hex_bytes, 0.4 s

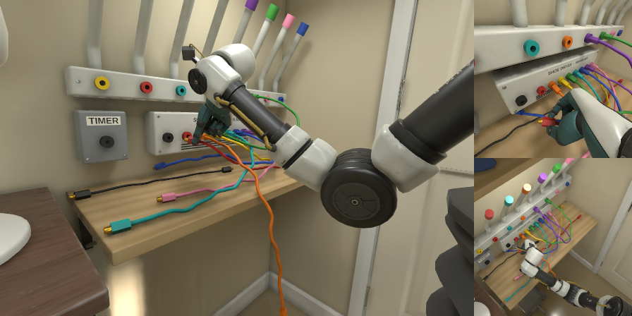R -105 74 593, -52 85 9, 19 1 98, 4, tips 10 32 124, 17 56 125, 7 45 63, -10 43 55, -22 42 50. Base. Camera 979, 1 20 98, 100 -3 0

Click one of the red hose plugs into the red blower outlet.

8318F07F05BE7C4AAFFFF800800800800800800800800800800800800800800800800800800
